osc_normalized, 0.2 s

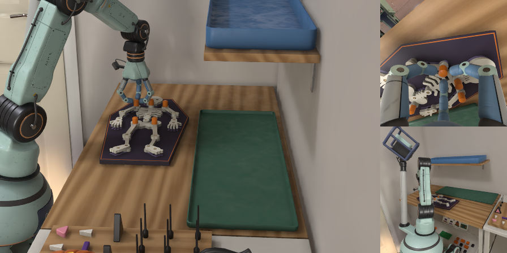R 276 344 46, -1 0 -100, 86 50 -1, 27, tips 0 -22 132, 18 11 132, -18 11 132. Base. Camera 566 -1541 745, -5 92 -38, 100 6 1

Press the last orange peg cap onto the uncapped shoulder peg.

[0.000, 0.000, 0.056, 0.000, 0.000, 0.000, 0.62, 0.000, 0.000, 0.000, 0.000, 0.000, 0.000, 0.000, 0.000, 0.000, 0.000, 0.000, 0.000]
